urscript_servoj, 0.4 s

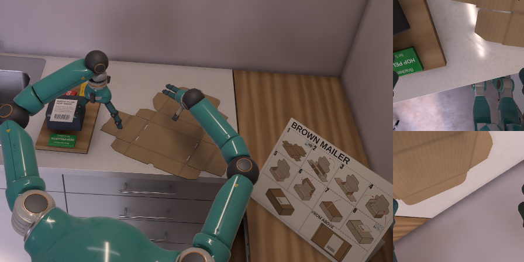R joints 124 36 -76 63 74 -54 -20, 753 50 1035, 66 35 -66, -3 90 44, 126, tips 0 -75 146, 12 74 147, -12 74 147. L joints 114 72 -54 88 -80 114 -44, 532 271 1046, 0 0 -100, 0 -100 0, 126, tips 0 75 145, 12 -74 147, -12 -74 147. Torso joints 384. Base. Camera -598 -361 2246, 70 18 -69, 33 -94 9
servoj([2.1658, 0.6324, -1.3205, 1.1001, 1.2962, -0.9447, -0.3577]) # right
rq_move(0) # right
set_thumb([0.000, -0.075, 0.146]) # right
set_index([0.012, 0.074, 0.147]) # right
set_middle([-0.012, 0.074, 0.147]) # right
servoj([1.9865, 1.2556, -0.9506, 1.5319, -1.3897, 1.9895, -0.7708]) # left
rq_move(0) # left
set_thumb([0.000, 0.075, 0.145]) # left
set_index([0.012, -0.074, 0.147]) # left
set_middle([-0.012, -0.074, 0.147]) # left
set_torso([0.384])
set_base([0.000, 0.000, 0.0000])

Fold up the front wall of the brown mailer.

servoj([2.2274, 0.5933, -1.3291, 0.8624, 1.5198, -1.2498, -0.6891]) # right
servoj([1.9833, 1.2555, -0.9513, 1.5327, -1.3899, 1.9866, -0.7710]) # left
set_torso([0.385])
